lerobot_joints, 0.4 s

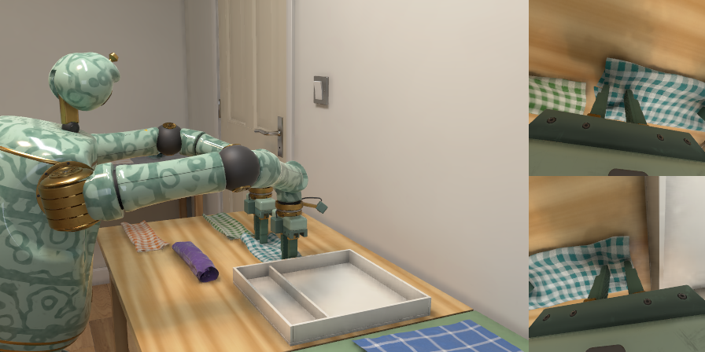R joints 117 11 -117 65 -95 86 23, 639 -90 14, -1 0 -100, 1 -100 0, 27. L joints 113 14 -109 65 -104 91 22, 641 99 14, -1 0 -100, 0 -100 0, 27. Torso joints 168. Base. Camera 63 -1299 521, 38 90 -21, 92 -39 -1
{"right_j1.pos": 116.8, "right_j2.pos": 11.4, "right_j3.pos": -116.9, "right_j4.pos": 64.9, "right_j5.pos": -94.9, "right_j6.pos": 86.0, "right_j7.pos": 22.8, "right_grip.pos": 24, "left_j1.pos": 112.9, "left_j2.pos": 14.0, "left_j3.pos": -109.2, "left_j4.pos": 65.0, "left_j5.pos": -104.0, "left_j6.pos": 91.4, "left_j7.pos": 21.6, "left_grip.pos": 25, "t1.pos": 167.6, "forward.pos": 0.0, "left.pos": 0.0, "turn_left.pos": 0.0}

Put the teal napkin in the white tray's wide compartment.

{"right_j1.pos": 116.9, "right_j2.pos": 12.4, "right_j3.pos": -117.0, "right_j4.pos": 65.8, "right_j5.pos": -95.1, "right_j6.pos": 85.7, "right_j7.pos": 22.7, "right_grip.pos": 31, "left_j1.pos": 113.0, "left_j2.pos": 15.0, "left_j3.pos": -109.3, "left_j4.pos": 65.8, "left_j5.pos": -104.0, "left_j6.pos": 91.2, "left_j7.pos": 21.4, "left_grip.pos": 31, "t1.pos": 167.4, "forward.pos": 0.0, "left.pos": 0.0, "turn_left.pos": 0.0}
